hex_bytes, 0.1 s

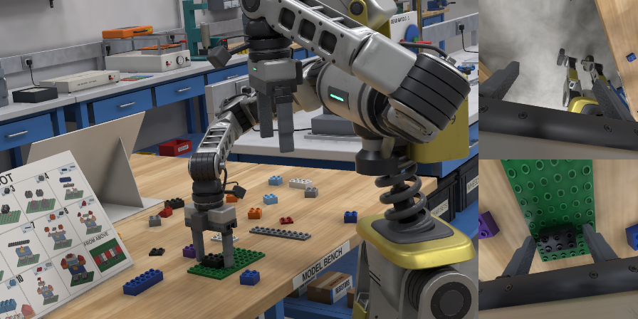R -106 605 1650, 0 100 0, 78 0 -62, 70. L 36 248 1192, 0 100 0, -21 0 98, 110. Base. Camera 628, -2 23 97, 100 8 0

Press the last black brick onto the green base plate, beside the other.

8018037D18008008005C2800800800800800800000800800800
